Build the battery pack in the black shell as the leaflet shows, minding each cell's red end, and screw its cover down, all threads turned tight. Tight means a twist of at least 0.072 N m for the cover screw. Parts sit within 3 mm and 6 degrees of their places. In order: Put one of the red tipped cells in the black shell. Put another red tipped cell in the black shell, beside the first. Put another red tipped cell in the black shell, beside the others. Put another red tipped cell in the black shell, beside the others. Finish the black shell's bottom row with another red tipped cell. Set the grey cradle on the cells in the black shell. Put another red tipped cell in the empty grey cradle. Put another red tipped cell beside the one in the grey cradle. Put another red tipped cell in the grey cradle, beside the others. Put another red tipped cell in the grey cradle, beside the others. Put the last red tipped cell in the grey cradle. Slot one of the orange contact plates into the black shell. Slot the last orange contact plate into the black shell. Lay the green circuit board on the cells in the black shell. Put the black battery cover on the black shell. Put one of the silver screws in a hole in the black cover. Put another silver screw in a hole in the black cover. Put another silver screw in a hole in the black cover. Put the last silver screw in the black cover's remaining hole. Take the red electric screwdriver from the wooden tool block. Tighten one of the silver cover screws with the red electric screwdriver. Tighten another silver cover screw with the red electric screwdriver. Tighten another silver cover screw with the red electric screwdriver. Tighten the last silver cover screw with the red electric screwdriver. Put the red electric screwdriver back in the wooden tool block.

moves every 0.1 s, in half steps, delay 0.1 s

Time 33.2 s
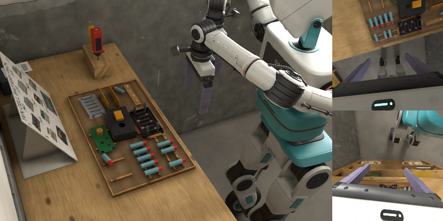C542 R551729577500600500531500405128e575649647 L533722515500600500469500595128e583663459

hold
B505500506
B518500520
B534501537
L494504494 B545502549
R494502496 B549502553
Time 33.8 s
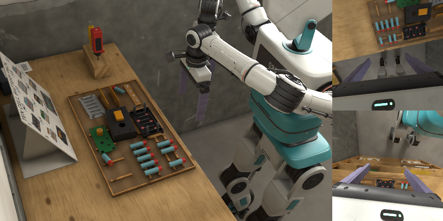C542 R539729567499600500538500408128e563649641 L527722503500600500462500592128e582663454

B544502548
B532501535
B516501518
hold
L504496505
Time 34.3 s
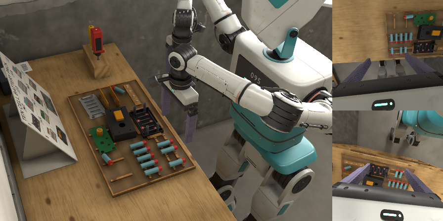C542 R520730546500600500550500414128e530648620 L517722481500600501449500586128e578663438

hold
hold
L497502499
hold
hold
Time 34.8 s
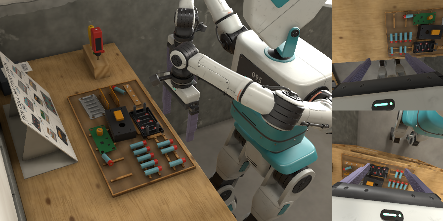C542 R521729547500600500550500413128e531649621 L517722482500600500450500586128e578663438

hold
L515500476
L529500450
L540498431
L545500423
L546500420
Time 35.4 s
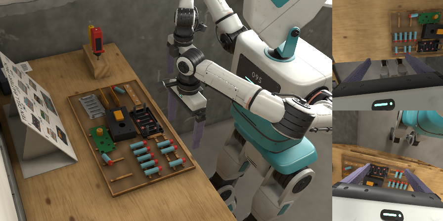C542 R521729547500600500550500413128e531649621 L523722473500600500450500586128e584663430

L546500420e561506449
L548500420e563506455
L549500422e561510458
L546500420e561514462
L546500420
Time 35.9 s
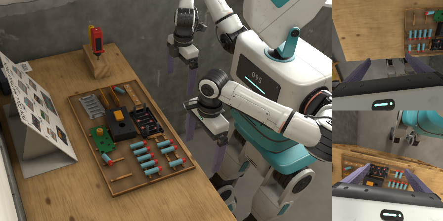C542 R521729547500600500550500413128e531649621 L536722450499600500450499586128e602666415

L546500420
L545500423
L539500436
L530500452
L514500474
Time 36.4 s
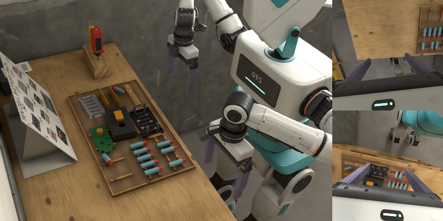C542 R521729547500600500550500413128e531649621 L548722429499600501450499587128e618672407

L504500492
hold
hold
hold
R498500501500502500500
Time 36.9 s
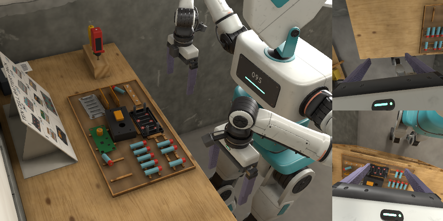C542 R521729547500600500550500413128e531649621 L550722426500600500450500586128e620673406

R495498504498506501500
R488494508498512501500
R484492514497518503500
R478492516495524504500
R474490522494530502500e516510528
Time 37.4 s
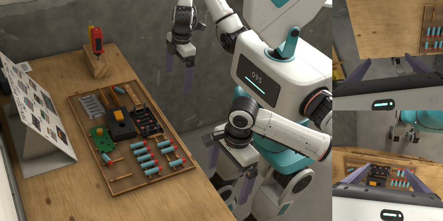C542 R519728548499600499544499410128e532650623 L550722426500600500450500586128e620673406

R469488526494534502500e522512533
R468490530492538501500e521520537 Le503494501
R468490535489544499500e521528543
R466492537489548499500
R468496536489550498500
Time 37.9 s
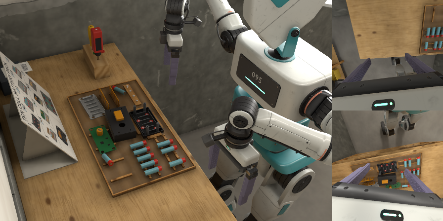C542 R511725557496600491508491401128e537656634 L550722426500600500450500586128e620672406

R470500536487552494500
R472504535487552492500
R475508532486552490500
R479514526487552486500
R482520521488550483500e500560523
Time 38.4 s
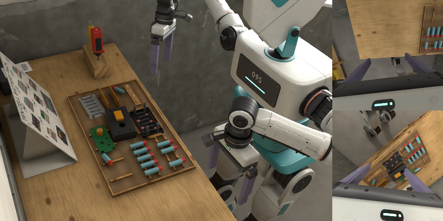C542 R503726566496598479459479411128e541671646 L550722426500600500450500586128e620672406

R483524512487548481500e489570518
R486528503489546481500e483570512
R490530495493542479500e475562502
R493532486495538479500e468560494
R492532477497534478500e462558488
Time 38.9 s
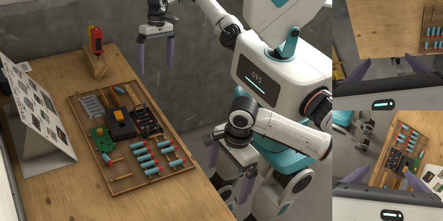C542 R499732569501595469423481439128e538688650 L550722426500600500450500586128e620672406

R494530470499532479500e455552480
R497528467504530480500e454548471
R496522463507526483500e452534466 Le500500500
R496520463510524486500e451522464
R496516459514524487500e446512455 Le500502500
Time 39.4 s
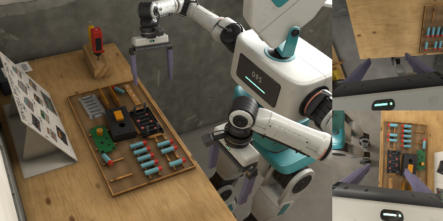C542 R497741561511594467405500468128e527702644 L550722426500600500450500586128e620672406

R495512461516522490500e451502458
R494510470516520497500e458494459
R493508475516518499500e463490460
R492504477517518500500e465484461
R491500480518518504500e470478464 Le503496501
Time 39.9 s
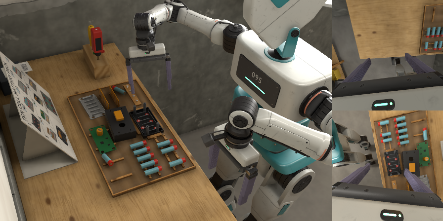C542 R495744551512597479401510489128e514702632 L550722426500600500450500586128e620672406

R489498487517516507500e476476466 Le499498503
R488496489515516507500e482476472
R489496491513514506500e484476474
R490496495513512506500e488478477
R490494497511510507500e489484481
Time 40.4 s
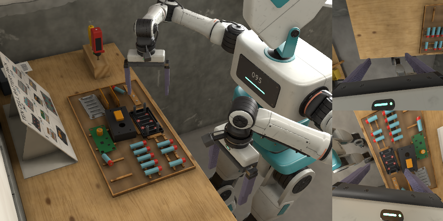C542 R492744548505600493400506507128e507696623 L550722426500600500450500586128e620672406

R491494499506508506500e493488486
R494498500506506504500e497486491
R496500499503504503500
hold
R500498500
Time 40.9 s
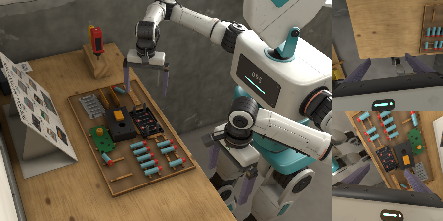C542 R490743547500600500401500514128e505692619 L550722426500600500450500586128e620672406

hold
hold
R490510484500492500460
R477520465497484499460
R461534437494476496460
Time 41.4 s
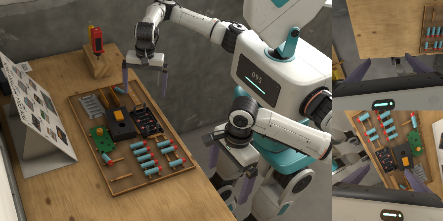C542 R489744545500600499401500510128e505692618 L550722426500600500450500586128e620672406

R450544416490468495500
R441550404489464498500
R437552399487462498460
R437554397485462499460
R437554399483462500460
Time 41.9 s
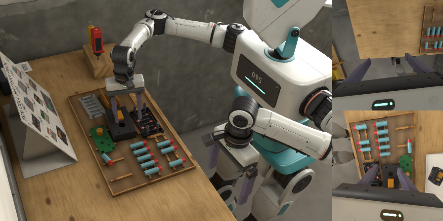C542 R473757521507599492403505478063e497697598 L550722426500600500450500586128e620672406

R438552401483462500474
R439548405484466501500
R452538423486474503500
R467526448491482503500
R483512474495490504500
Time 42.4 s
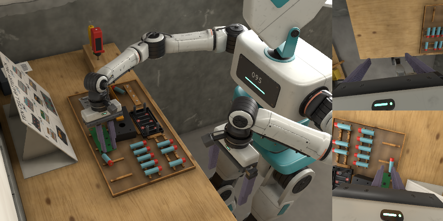C542 R459769497513597482414502449026e496705570 L550722426500600500450500586128e620672406

hold
R497500499
hold
R500502500
R501516497498500501500
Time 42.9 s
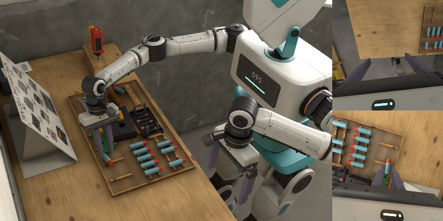C542 R457770495512597481415500447026e497705566 L550722426500600500450500586128e620672406

R500530494
R502534493498500501500
R504530492
R501518496
R501508497500500500486
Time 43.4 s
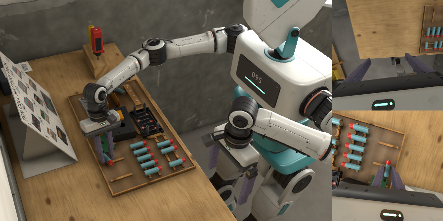C542 R458777494512597480415499447026e497709566 L550722426500600500450500586128e620672406

hold
hold
hold
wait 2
R500496500
R501472502
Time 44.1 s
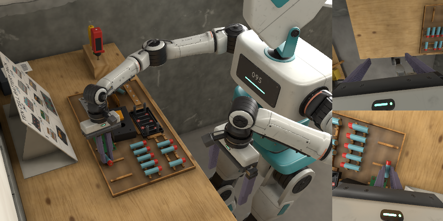C542 R458778494512597480415499447017e497709565 L550722426500600500450500586128e620672406

R505448507501494502500
R520448521500478506500
R535464541501462510500
R551476563503442514500e492478585
R567480578503426516500e497480596
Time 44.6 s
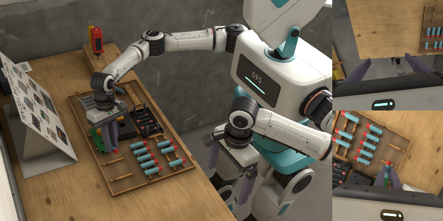C542 R463768500509598483429494430017e496705574 L550722426500600500450500586128e620672406

R574482584505420515500
R574480586507418514500
R575482588508416512500
R574482586510418511500
R567484578511424509500
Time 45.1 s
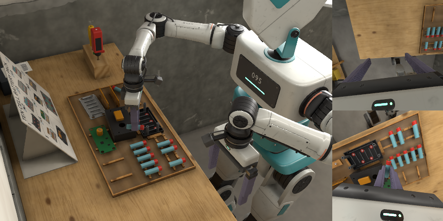C542 R484762523502600492500492400017e497701599 L550722426500600500450500586128e620672406

R557490567510434505500
R539516546507456502500
R522542526504476501500
R508556512504488501500
R503554501
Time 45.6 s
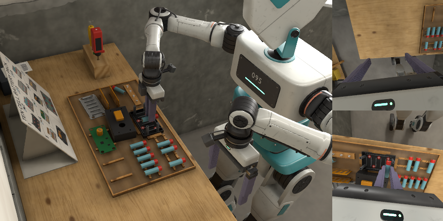C542 R495765536499600499541499409017e501701611 L550722426500600500450500586128e620672406

R499534498
hold
R501500502
hold
R500502500
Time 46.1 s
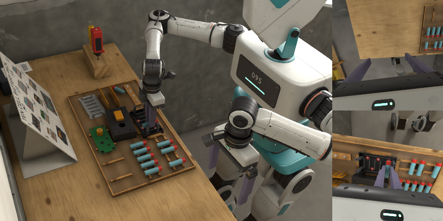C542 R495773536499600500543500410017e501704611 L550722426500600500450500586128e620672406

R500512500
R503522501499498498500e501500504
R503524501
R500522500500500500510
R499514498500500500509
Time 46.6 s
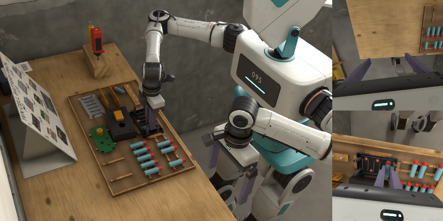C542 R496777537500600500544500410017e501705612 L550722426500600500450500586128e620672406

hold
hold
R503494501
R503470501
R500446500500502500540
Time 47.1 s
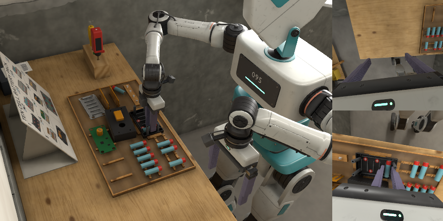C542 R496777537500600500544500410026e501705611 L550722426500600500450500586128e620672406

R500434494500506500540
R501438485500512500540
R502466463500530500540
R504496439500550500538
R506512420500566500500
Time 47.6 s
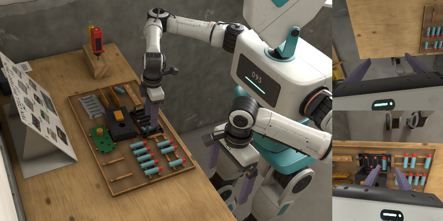C542 R496764532500600499532500405056e500700608 L550722426500600500450500586128e620672406

R506516409500576500500e479502410
R508518406500580500500e487500407
R507518404498580501500
R507518404498580501500
R507516404498580501500
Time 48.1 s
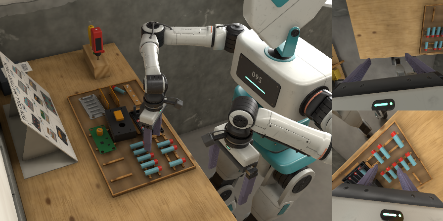C542 R498768505500600501455500410072e495701583 L550722426500600500450500586128e620671406

R506516409498576501500
R505516418498568501500
R504512439496552501500
R503508461496534501500
R502502480498516501500
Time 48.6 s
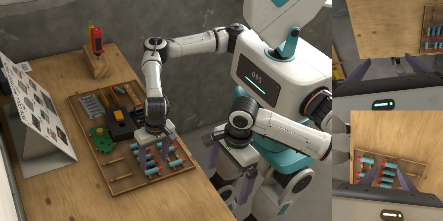C542 R500772484500600500412500453072e498704560 L550722426500600500450500586128e620671406

R500500494
hold
R498500501
hold
hold
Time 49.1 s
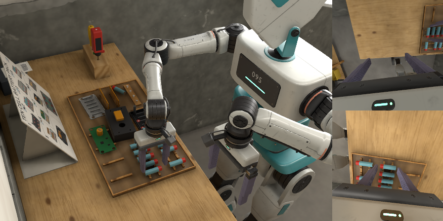C542 R500772482500600500410500457072e499704558 L550722426500600500450500586128e620671406

R498518501
R497532499
R497524499
R500508500500500500487
R500502500
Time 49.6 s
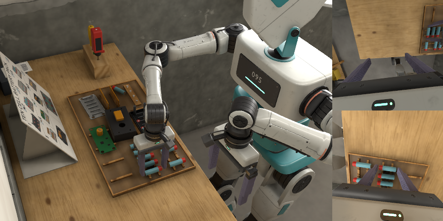C542 R499777482500600500410500456072e499706558 L550722426500600500450500586128e620672406

hold
hold
hold
hold
R500496500
R501472502501502502500
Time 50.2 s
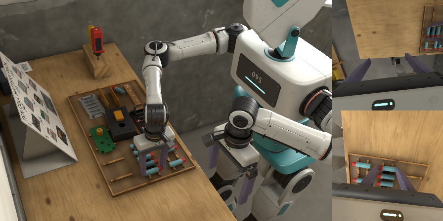C542 R499777482500600500410500456064e499707558 L550722426500600500450500586128e620672406

R500448506500508500500
R498450520500528500500
R495466534500550500500
R494482544500568500500
R494492551499580498500
